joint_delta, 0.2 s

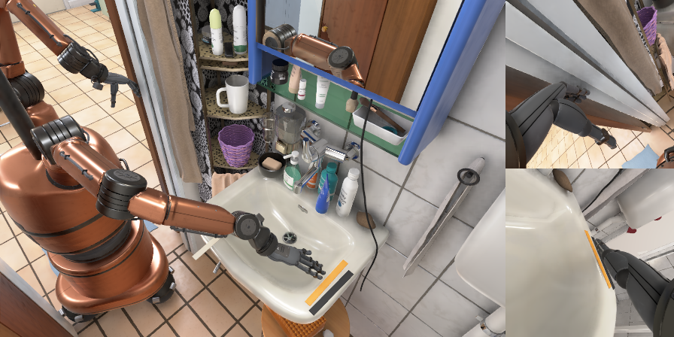R joints -88 -63 -125 63 68 -25 -123, 318 -808 823, 4 -20 -98, 51 -84 19, 24, tips 46 87 63, 22 119 83, 3 128 86, -15 122 81. L joints -53 12 1 141 -72 43 109, 296 -25 1031, 0 0 -100, -100 0 0, 81, tips 13 10 103, 18 -89 104, 3 -89 105, -11 -90 102. Torso joints 102. Camera -77 -1059 1680, 49 51 -71, 71 -70 0

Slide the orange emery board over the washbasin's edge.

R450451510389562481453499t500500500i501502497m500500501r500501499 L500499500500502501499500
